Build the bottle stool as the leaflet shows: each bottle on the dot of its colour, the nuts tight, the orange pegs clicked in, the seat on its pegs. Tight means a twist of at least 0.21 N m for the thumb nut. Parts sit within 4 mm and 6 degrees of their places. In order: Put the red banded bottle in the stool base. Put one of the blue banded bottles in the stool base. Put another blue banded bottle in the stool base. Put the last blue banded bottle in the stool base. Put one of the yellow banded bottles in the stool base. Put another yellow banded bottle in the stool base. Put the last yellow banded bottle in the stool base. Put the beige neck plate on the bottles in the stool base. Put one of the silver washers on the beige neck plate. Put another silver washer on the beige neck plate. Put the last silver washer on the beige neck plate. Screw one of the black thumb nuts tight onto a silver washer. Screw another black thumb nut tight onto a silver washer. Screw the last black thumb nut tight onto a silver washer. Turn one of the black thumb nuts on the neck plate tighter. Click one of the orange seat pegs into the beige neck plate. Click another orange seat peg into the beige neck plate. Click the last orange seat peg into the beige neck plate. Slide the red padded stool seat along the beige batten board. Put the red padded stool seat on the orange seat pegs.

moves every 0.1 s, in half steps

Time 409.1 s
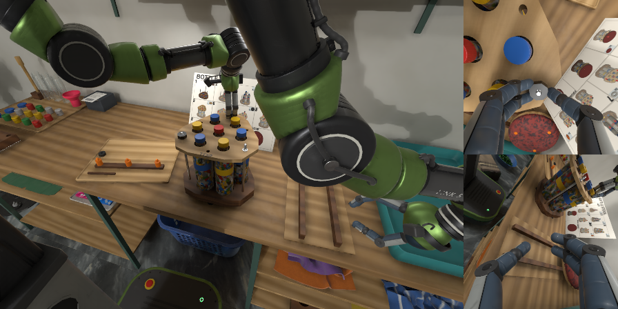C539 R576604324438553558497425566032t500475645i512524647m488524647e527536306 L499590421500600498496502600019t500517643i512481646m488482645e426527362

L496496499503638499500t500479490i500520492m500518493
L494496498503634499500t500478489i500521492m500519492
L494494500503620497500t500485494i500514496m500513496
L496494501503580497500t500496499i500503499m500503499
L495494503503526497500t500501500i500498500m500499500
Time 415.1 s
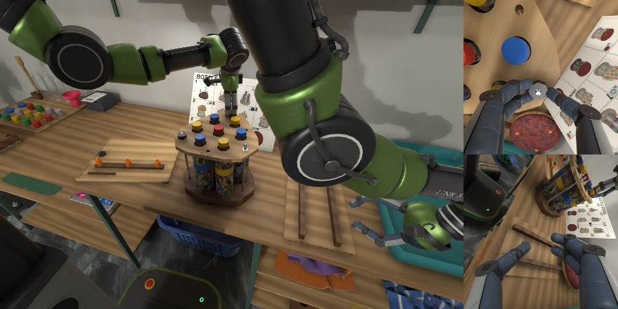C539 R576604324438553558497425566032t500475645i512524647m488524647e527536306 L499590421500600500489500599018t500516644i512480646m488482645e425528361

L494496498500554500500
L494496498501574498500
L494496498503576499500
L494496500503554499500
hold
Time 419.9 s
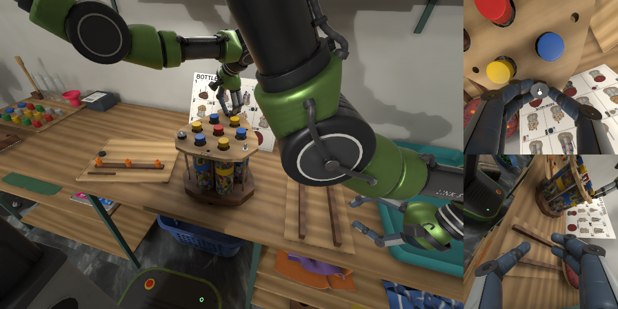C539 R576604324438553557497425566032t500475645i512524647m488524647e527536306 L498589421500600500434500575019t500519645i512480647m488484646e435518367

L498498499500574500500t500475487i500522491m500519491
L496498499501568498500t500473486i500525489m500520491
L496496499503544499500t500471484i500528488m500521490
Lt500470483i500529487m500522490
hold
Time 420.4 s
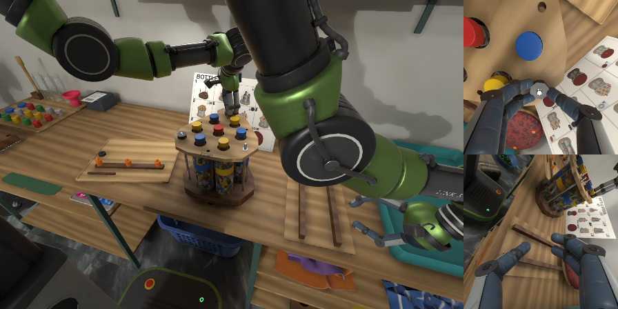C539 R576604324438553558497425566032t500475645i512524647m488524647e527536306 L498589421500600500464500593017t500517644i512480647m488485646e429525363

hold
L496496499500528500500
L496496499500556500500
L496496499500576500500
L496496499503576499500
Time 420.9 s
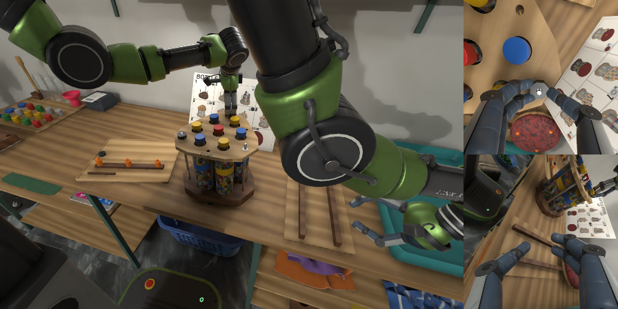C539 R576604324438553558497425566032t500475645i512524647m488524647e527536306 L499589421500600499494501600017t500517644i512480647m488486646e425528362

L496496499503554499500
L496496499503530499500
hold
hold
Lt500471484i500530486
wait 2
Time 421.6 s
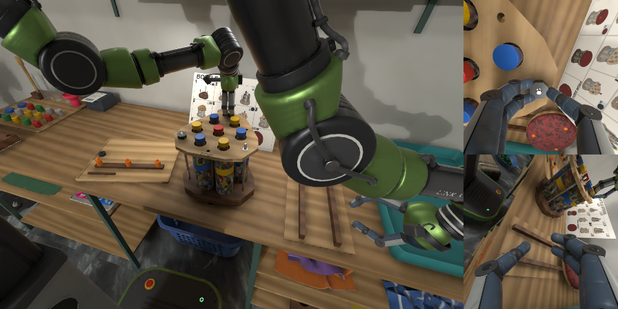C539 R576604324438553558497425566032t500475645i512524647m488524647e527536306 L499589421500600500511500599017t500517644i512480647m488486646e421531360

L494496498500530500500
L494496498500556500500
L494496498501576498500
L494496498503576499500
L494496500503556499500
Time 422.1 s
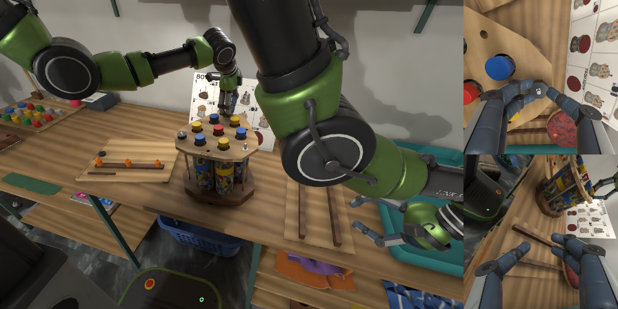C539 R576604324438553557497425566032t500475645i512524647m488524647e527536306 L499589421500600499546501589017t500517644i512480647m488486646e417533360

hold
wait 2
L493496502
hold
hold
Lt500484494i500517494m500511496
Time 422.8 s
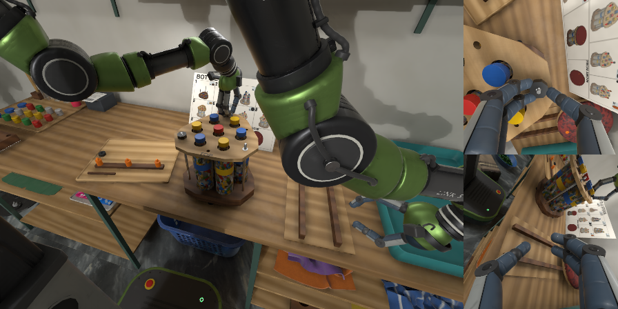C539 R576604324438553558497425566032t500475645i512524647m488524647e527536306 L499589421500600499556500583017t500517644i512480647m488487646e416534360

Lt500499500i500501500m500501500
Lt500502500i500499500m500499500
Lt500503500i500498500m500497500
Lt500503499i500497499m500496499
Lt500506500i500496499m500491500
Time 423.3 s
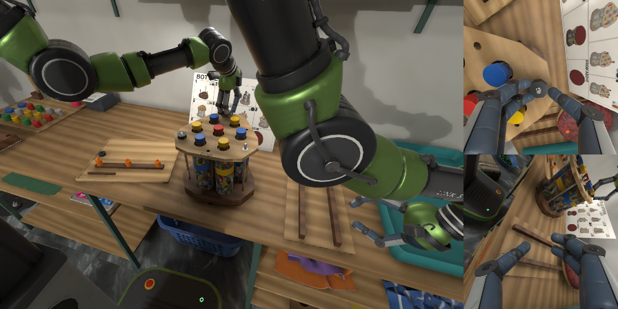C539 R576604324438553558497425566032t500475645i512524647m488524647e527536306 L499589421501600500557500582024t500520644i512476647m488483646e415534360

Li500497500m500490500
Lt500504501i500499500m500491500
Lm500495500
Lt500501501m500499500
Li500501500m500502501
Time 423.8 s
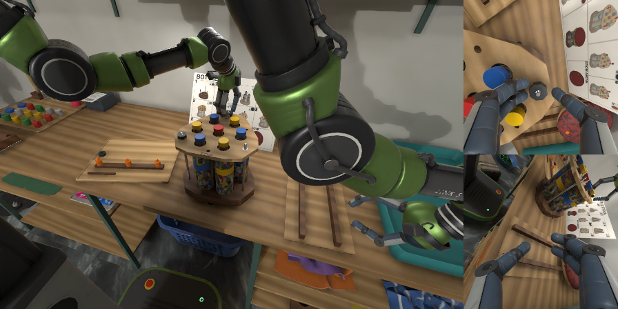C539 R576604324438553557497425566032t500475645i512524647m488524647e527536306 L498589422500600500557500582036t500526645i512474647m488473646e415534360

hold
hold
Lm500501500
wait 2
L497476497t500502500i500499500m500498500
L494454498
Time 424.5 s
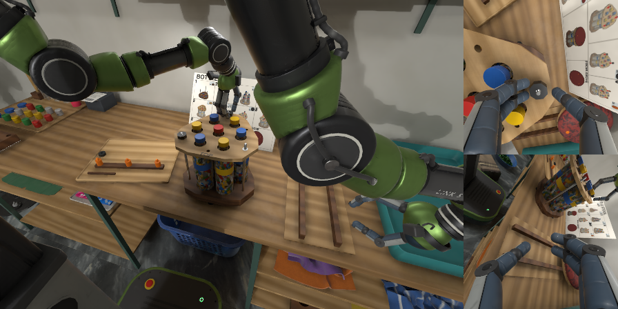C539 R576604324438553557497425566032t500475645i512524647m488524647e527536306 L498588421500600500557500582035t500526645i512474647m488474647e415534360

L486442498500498500500
L471444499500496500500i500499500
L443460501500490500500
L418478502500486500500
L393490502500480500500
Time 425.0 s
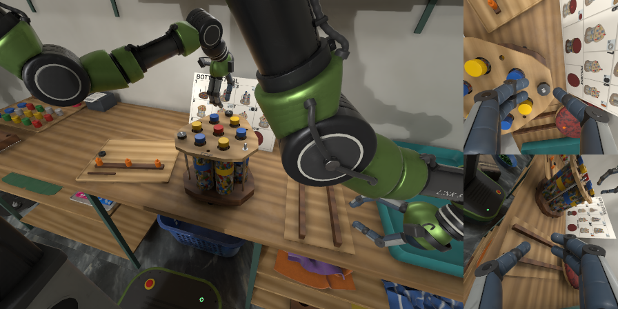C539 R576604324438553558497425566032t500475645i512524647m488524647e527536306 L490578422501600500553500585038t500528646i512473647m488473647e410537358

L377496504497478501500
L367498503497476501500
L365500504497476501500
L365504504499474502500
L365508504499474502500
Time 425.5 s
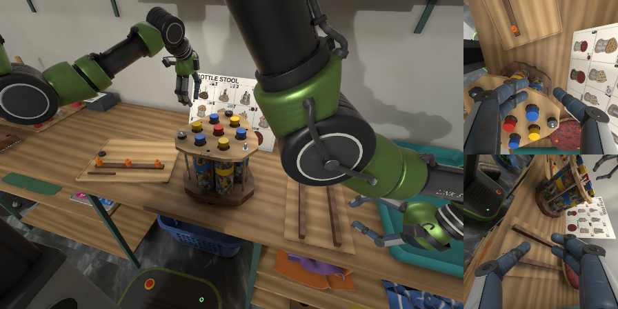C539 R576604324438553558497425566032t500475645i512524647m488524647e527535306 L462578423501600499537501593038t500528646i512473647m488473647e394543350

L367516503499474502500
L367526503499474502500
L372540502499474502500
L375550503500474500500
L380560503500474500500
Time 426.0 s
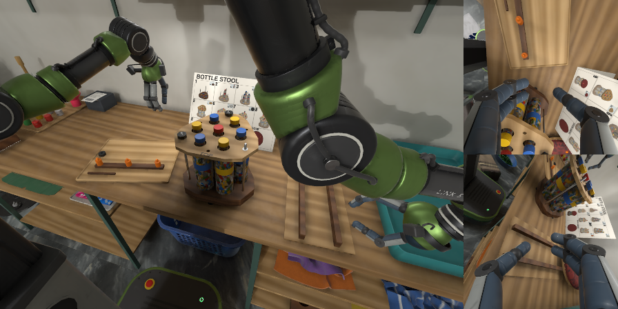C539 R576604324438553558497425566032t500475645i512524647m488524647e528535306 L434585424501600498518501598038t500528646i512473647m488473647e380546340

L382566503499476502500
L384570502499476502500
L384570502499474502500
L386570502500474500500
L384570502500474500500
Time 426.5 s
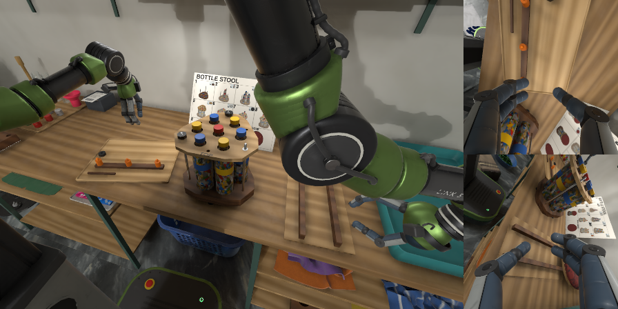C539 R576604324438553558497425566032t500475645i512524647m488524647e528535306 L409600425501600497498503600038t500528646i512473647m488473647e374546330

L384570502502476501500
L384572502501474503500
L386572504501474503500
L386570504499474502500
L384570504499476502500
